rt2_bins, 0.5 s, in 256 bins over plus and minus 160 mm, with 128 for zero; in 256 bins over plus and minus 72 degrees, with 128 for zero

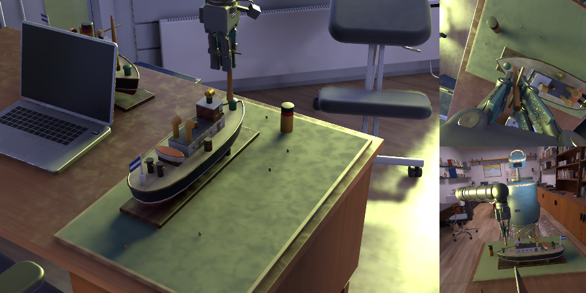R 822 65 972, 0 -1 -100, -41 91 -1, 11. Camera -207 948 1657, 63 -53 -56, -65 -76 -2

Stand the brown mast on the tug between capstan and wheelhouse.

0 127 141 111 128 128 116 255
